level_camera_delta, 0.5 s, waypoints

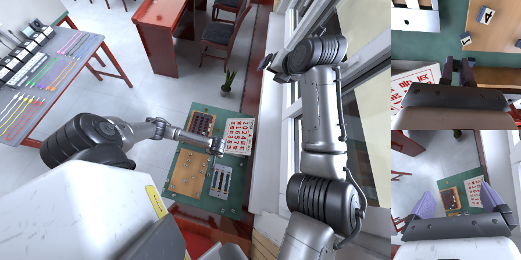R 286 357 372, 5 82 57, 91 19 -36, 94. L 113 814 169, 1 100 0, -92 1 38, 16. Base. Head 57 68. Camera 874, 0 93 37, 100 0 0

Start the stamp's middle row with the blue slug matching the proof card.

R500500501 L476456537500590500491 B500500500
